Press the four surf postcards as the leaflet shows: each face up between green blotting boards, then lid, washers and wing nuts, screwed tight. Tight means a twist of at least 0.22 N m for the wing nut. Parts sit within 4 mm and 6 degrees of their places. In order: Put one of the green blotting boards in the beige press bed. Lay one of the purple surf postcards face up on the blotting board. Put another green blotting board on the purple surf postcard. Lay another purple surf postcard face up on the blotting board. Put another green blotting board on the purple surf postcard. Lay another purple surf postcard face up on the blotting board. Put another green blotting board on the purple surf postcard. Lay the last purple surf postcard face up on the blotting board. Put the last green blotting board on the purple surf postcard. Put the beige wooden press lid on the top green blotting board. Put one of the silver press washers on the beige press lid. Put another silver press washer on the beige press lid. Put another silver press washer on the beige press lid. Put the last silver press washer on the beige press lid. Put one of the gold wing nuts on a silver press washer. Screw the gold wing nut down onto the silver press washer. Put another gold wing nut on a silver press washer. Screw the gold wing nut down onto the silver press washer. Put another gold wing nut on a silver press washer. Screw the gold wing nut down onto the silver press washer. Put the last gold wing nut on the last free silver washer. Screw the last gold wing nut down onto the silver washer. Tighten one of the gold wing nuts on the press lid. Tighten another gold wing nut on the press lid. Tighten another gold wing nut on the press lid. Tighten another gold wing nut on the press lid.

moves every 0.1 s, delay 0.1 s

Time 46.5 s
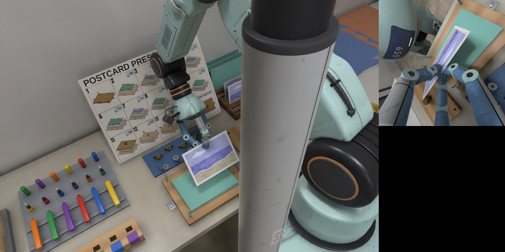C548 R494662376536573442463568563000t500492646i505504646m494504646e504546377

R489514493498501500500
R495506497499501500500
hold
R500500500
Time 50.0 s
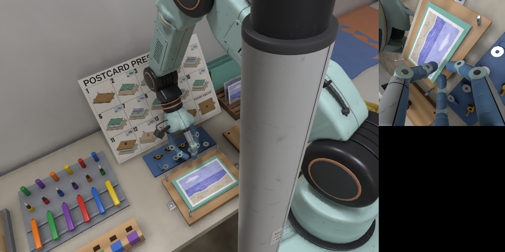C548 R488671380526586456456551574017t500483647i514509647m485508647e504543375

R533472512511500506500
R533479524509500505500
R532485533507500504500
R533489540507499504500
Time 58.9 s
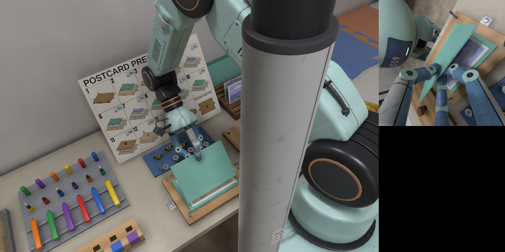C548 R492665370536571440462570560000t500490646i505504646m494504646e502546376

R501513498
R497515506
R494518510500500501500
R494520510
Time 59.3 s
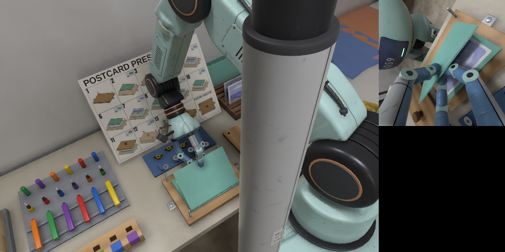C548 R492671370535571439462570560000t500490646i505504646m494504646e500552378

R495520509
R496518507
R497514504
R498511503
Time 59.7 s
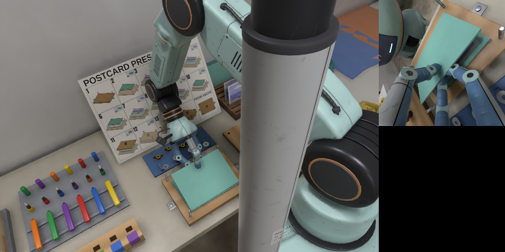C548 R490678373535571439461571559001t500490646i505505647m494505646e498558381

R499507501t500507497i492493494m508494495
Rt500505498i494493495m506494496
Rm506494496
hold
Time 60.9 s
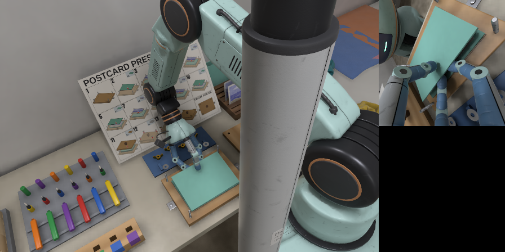C548 R489681374536571440463570561022t500481647i517510647m484510647e497561381

R499499501t500501500
Ri499500500m501500500
R499500502
R494499510503500502500
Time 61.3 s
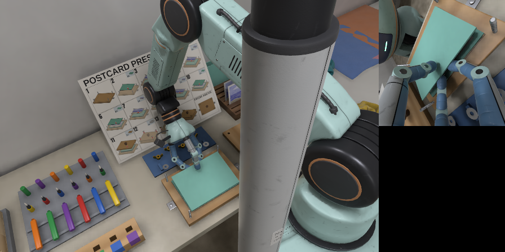C548 R489681375536571440463570561022t500481647i517509647m484509646e497561381

R490496518507500504500
R492484514511500506500
R498472506514500509500
R511465499515500509500
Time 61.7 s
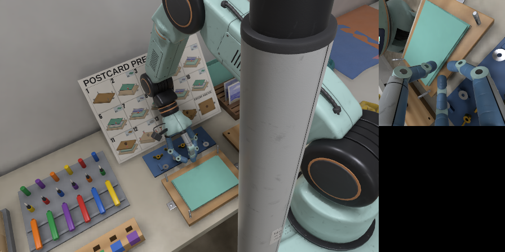C548 R485674381529583452457556571021t500482647i516509647m484509646e501550377

R523465498513500508500
R530468504512501507500
R533472513511501507500
R534480524509500505500
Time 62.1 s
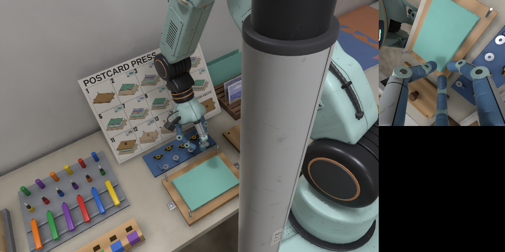C548 R497661383518593469452536580021t500482647i516509647m484509646e515529368

R534488533507500504500
R534493540506500504500
R533494542506500503500
R533495542507499503500
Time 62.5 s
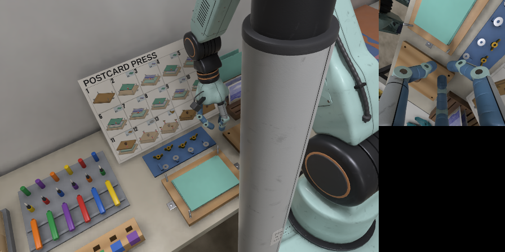C548 R510657397513596477450527583021t500482647i516509647m484509646e525525370

R534495542507499503500
R534495542507500503500
R533495542507500503500
R533495543507500503500
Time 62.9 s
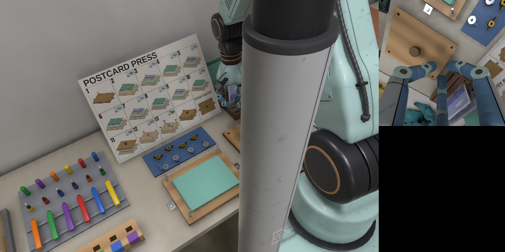C548 R526654418507599488449514585021t500482647i516509647m484509646e537524374

R533495542506500503500
R529498542506500503500
R524500543506500503500
R514505542505500502500
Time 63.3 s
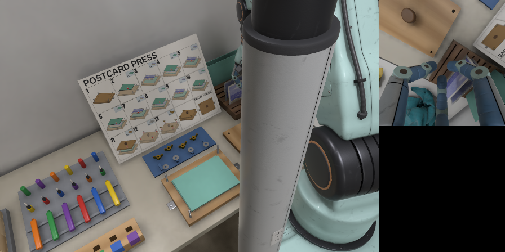C548 R539653436502600496449504586021t500482647i516509647m484509646e545527380

R505509541504500501500
R496513538503500501500
R490514534
R489512525
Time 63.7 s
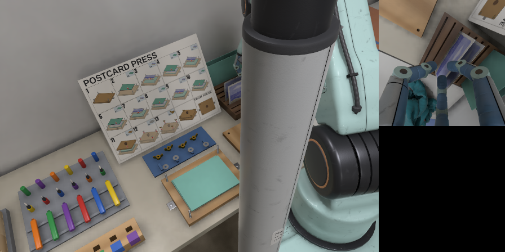C548 R539658453500600499448501586021t500482647i516509647m484509646e545537389

R492509515
R495504506
hold
hold
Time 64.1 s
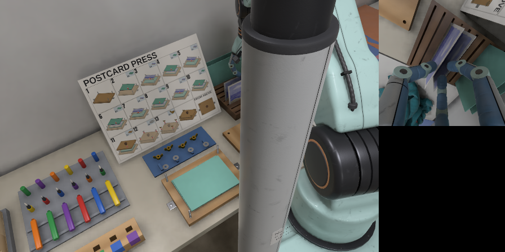C548 R536660457500600500448500586021t500482647i516509647m484509646e544540392

R500500500
R500501500t500501500i499499500
R500504500t500505498i495497498m505497498
R501508499t500501500i499500500m500499500
R501511499t500504499i495497498m505497498
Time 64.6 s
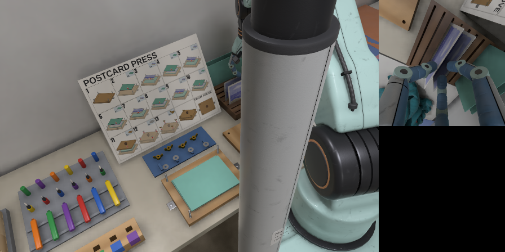C548 R536661457500600500448500586016t500484646i514508646m486508646e544541393

R501512499t500499501i501500501m499500501
R501511499m499501501
R500508499i502501501
R500505500
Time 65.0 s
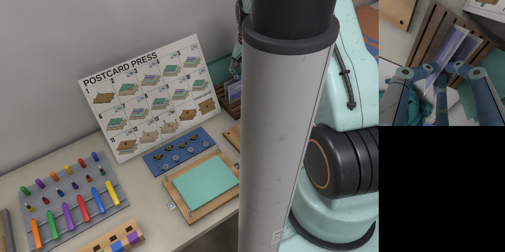C548 R537666457500600500448500586016t500484647i514508646m486508646e544543394

R500502500
hold
hold
Rt500505500i496498500m504498500
hold
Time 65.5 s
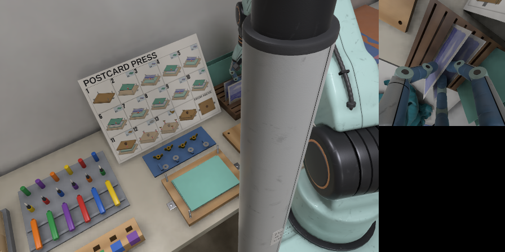C548 R537667456500600500448500586017t500484647i514508647m486508646e544544395

Rt500506500i495498500m504498500
Rt500506500i495497500m504497500
Rt500505500i495497500m504497500
Rt500502500i495497500m504497500
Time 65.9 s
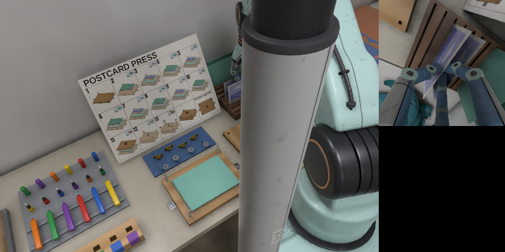C548 R537667457500600500448500586006t500490647i509506647m490506647e544544395

Rt500500499i495497499m505497499
R500500500t500504498i496497498m503498498
Rt500509496i492494494m508495495
Rt500513494i487492491m512493492
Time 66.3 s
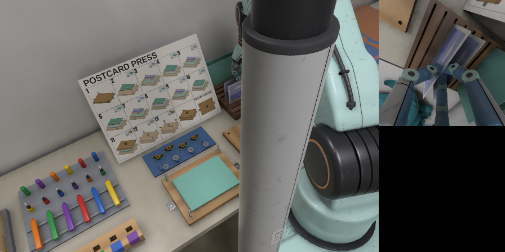C548 R537667456500600500448500586001t500491647i506504647m493505647e544544395

R500499500t500513493i486491490m514492491
R500493500
R499486501
R500479501i487491491
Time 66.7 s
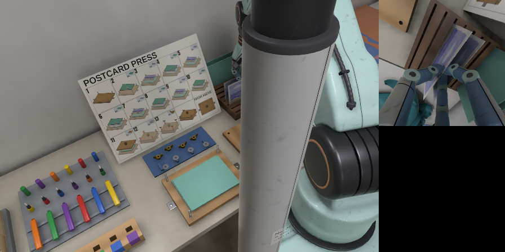C548 R537666456500600500448500586000t500493647i505505647m494505646e544543394

R501475498
R506478489498500499500
R512483480496500497500
R518486469493500496500
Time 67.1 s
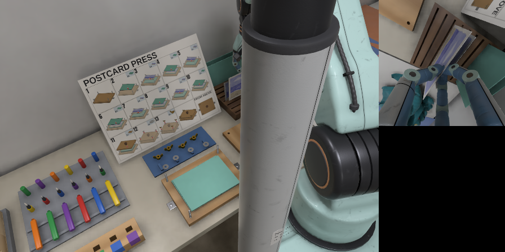C548 R538656455501600499448501586000t500493647i505505647m494505646e545537390

R520488461491500495500
R512491458490500494500
R500494456489500494500
R485498457489500494500
